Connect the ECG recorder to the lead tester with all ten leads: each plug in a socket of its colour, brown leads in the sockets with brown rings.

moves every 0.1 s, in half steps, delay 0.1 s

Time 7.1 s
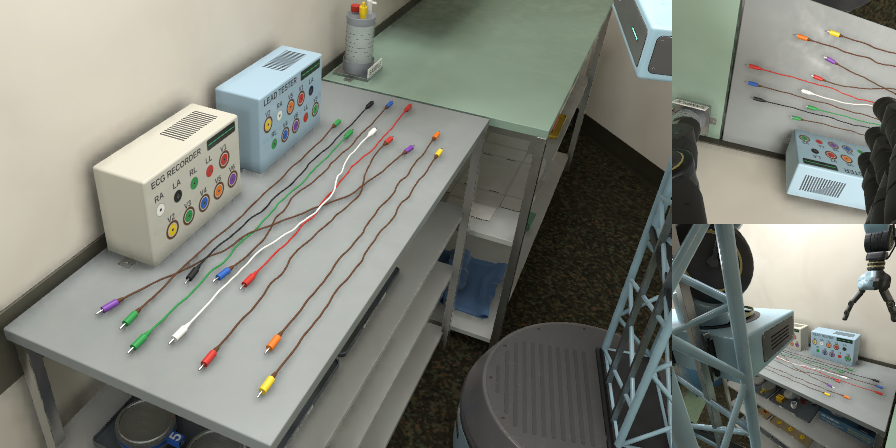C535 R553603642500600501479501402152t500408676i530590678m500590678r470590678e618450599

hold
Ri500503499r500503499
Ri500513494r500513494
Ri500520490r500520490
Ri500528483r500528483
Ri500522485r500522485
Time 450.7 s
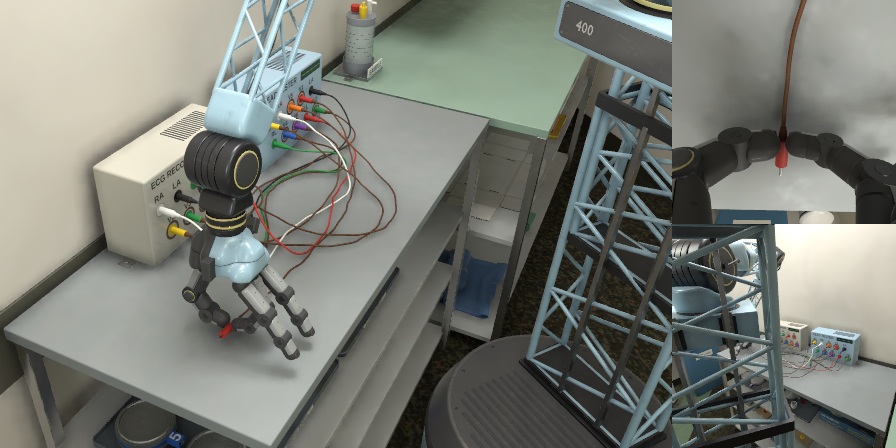C535 R471691451500599487594495466004t500485658i530618662m500511661r470620661e514539527

hold
hold
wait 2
R500510500
R500518500
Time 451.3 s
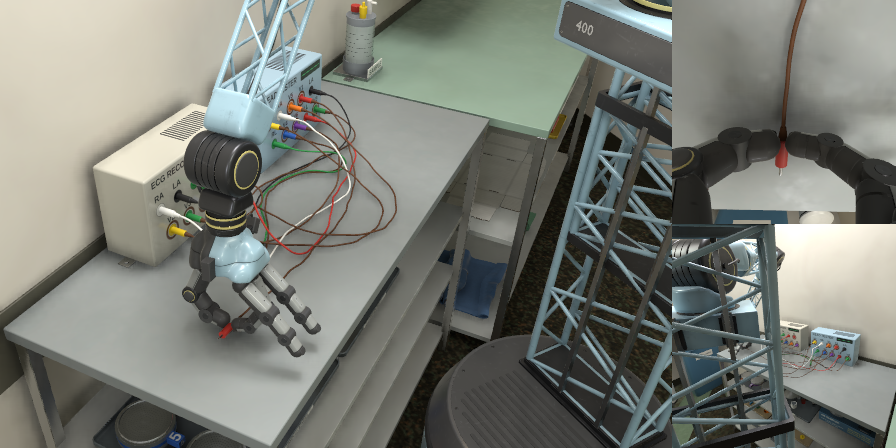C535 R471691451500599487594495466004t500485658i530626655m500511661r470626655e514539527

R502522500
R500518500
R500510500
hold
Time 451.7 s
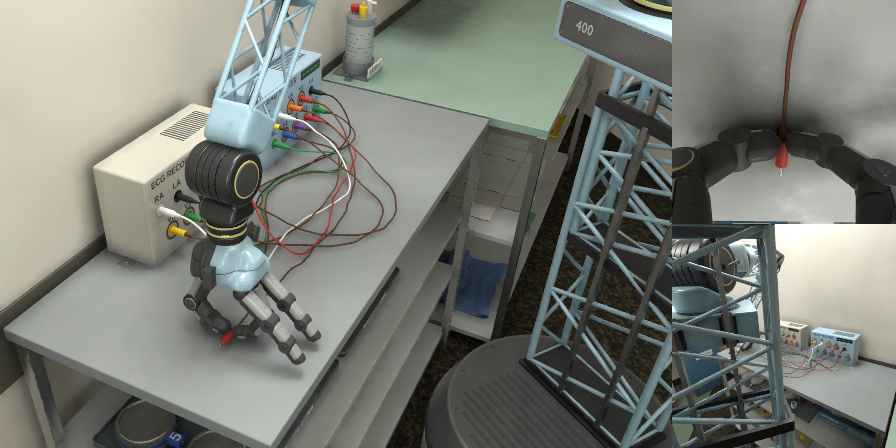C535 R471695451501599487594495466003t500485657i530626655m500511660r470626655e514542526

hold
R500504502t500506497m500490495
Rt500501500m500499500
Rt500499500m500501500
hold
Rt500498500m500501500
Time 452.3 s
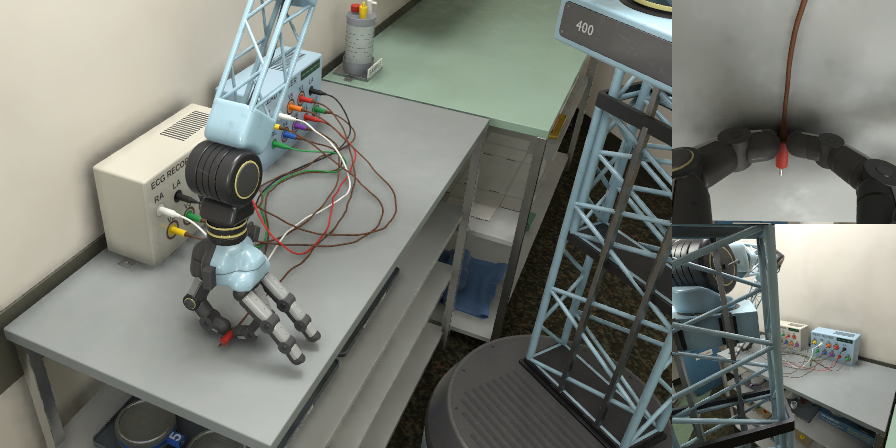C535 R471695451500599487594495466005t500484657i530626655m500512660r470626655e514542526

Rt500498500m500501500
Rt500494500m500504500
Rt500493501i500499501m500507500r500499501
Rt500493501m500507500
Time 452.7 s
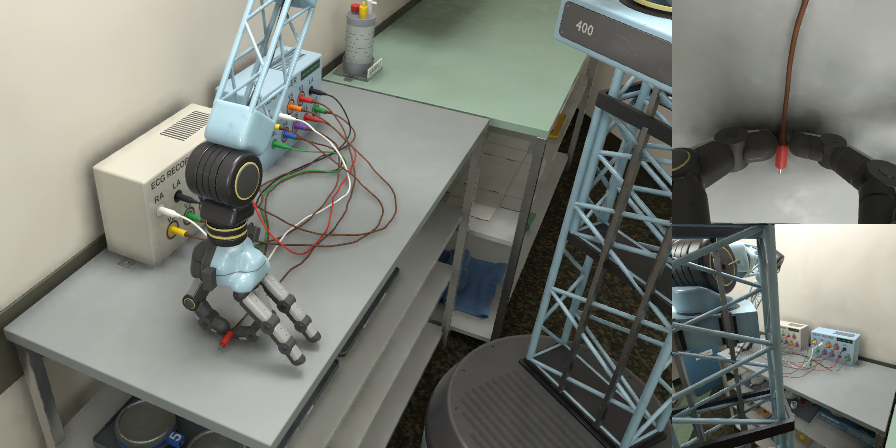C535 R471695451500599487594495466011t500481657i530626655m500515660r470626655e514542526

Rm500503500
Rt500496501i500499501
Rm500499500
Rt500498502
hold
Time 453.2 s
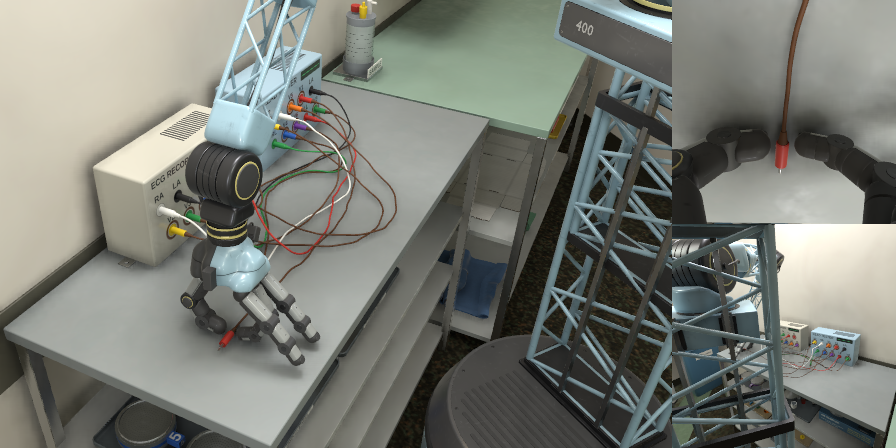C535 R471695451500599487594495466020t500476657i530625657m500519660r470625656e514542526

hold
R500500498500490500500t500499502
R499500496500482500500t500500502
R500506498498486500500
R500510498
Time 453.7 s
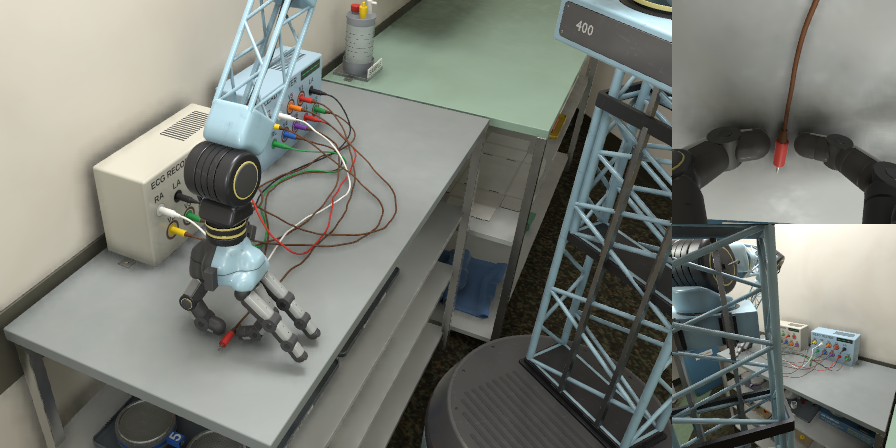C535 R471695451501599487596495473019t500476658i530625657m500519660r470625656e514543526

R502510500t500500501
R504510499500500498500
hold
Rt500499502
Rt500500502m500499500
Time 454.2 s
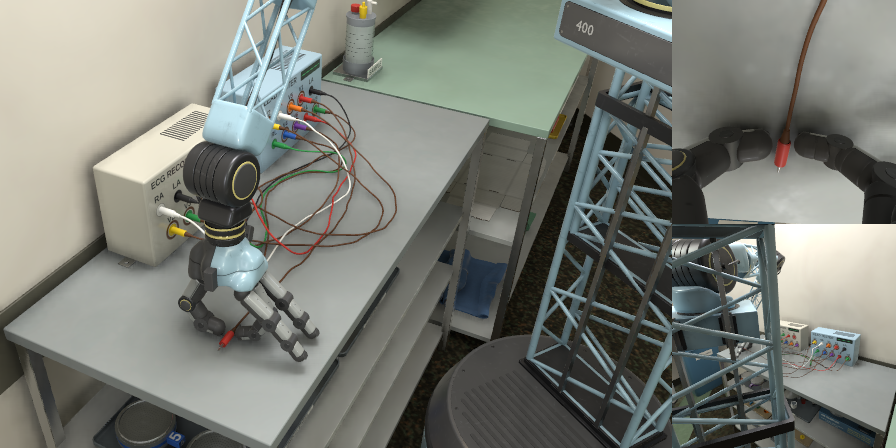C535 R471695451501599487596496474018t500478657i530625657m500519660r470625656e514544527

R504504499t500501500m500497499r500499501
R504500499t500505498i500496504m500490495r500496504
R504504498t500510495i500493506m500483491r500493506
R502508498t500512495i500493506m500483491r500493506
Rt500499502i500503497m500508504r500503497
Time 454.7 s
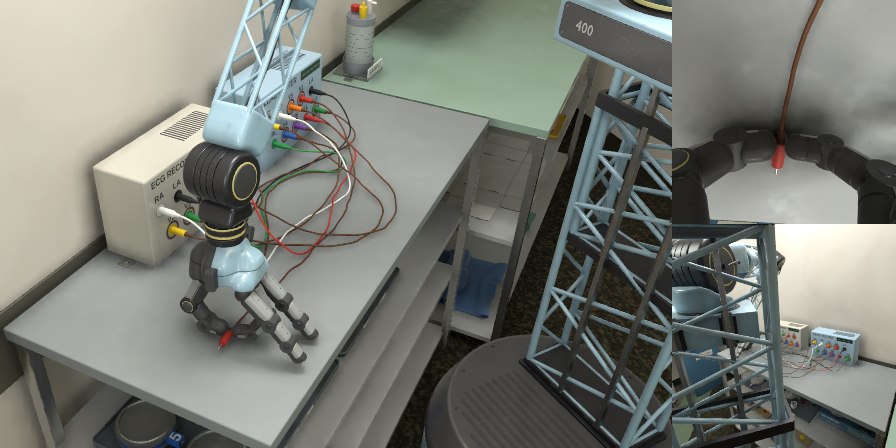C535 R471696451501599487596495474005t500482655i530619662m500511656r470619662e514544527

Rt500497503m500509505
Rm500510505
Rt500496503m500505502r500502498
Rt500496504
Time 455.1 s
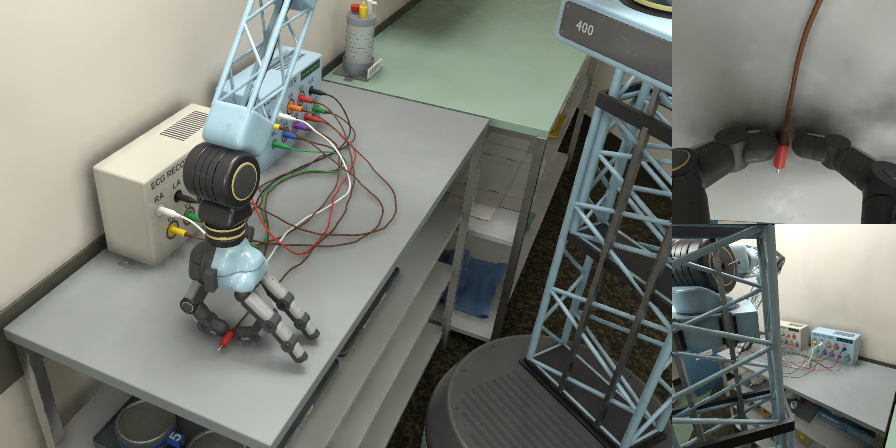C535 R471696451501599487596495474012t500482656i530624657m500517660r470624657e514544527

R500502500t500495504
R500500498
R500504498
R500508498t500495503m500499500
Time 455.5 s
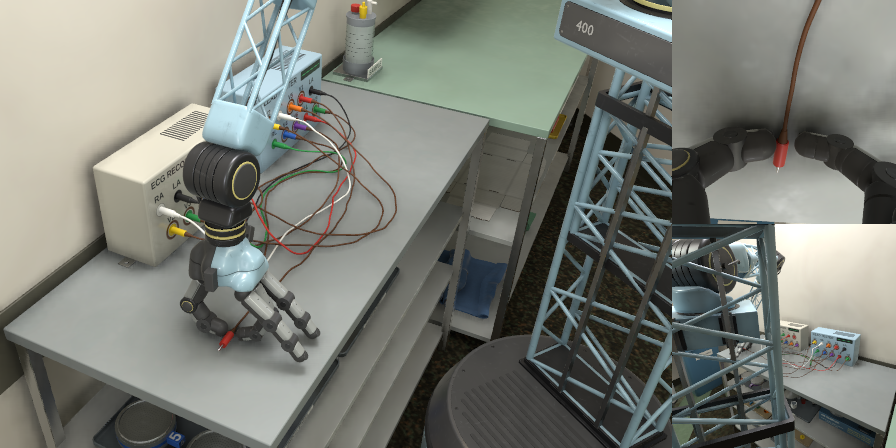C535 R471695450501599487596495474016t500481658i530625657m500520661r470624657e514544527

R500510500
Rm500498499
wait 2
Rt500501502m500496500
R500506500t500503501m500495500
Rt500503501m500495500
